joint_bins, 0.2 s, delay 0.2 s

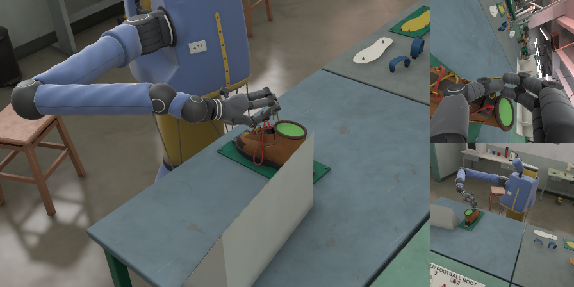R joints 100 62 -92 113 -23 35 107, 744 -103 973, 9 94 -33, 42 26 87, 0, tips 0 -8 159, 15 10 159, -15 7 161. Torso joints 405. Base. Camera 1942 -879 1911, -73 35 -59, 49 87 -9

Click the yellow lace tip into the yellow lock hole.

128 128 128 128 128 128 128 0 128 128 128 128 128 128 128 128 128 128 128 128 128
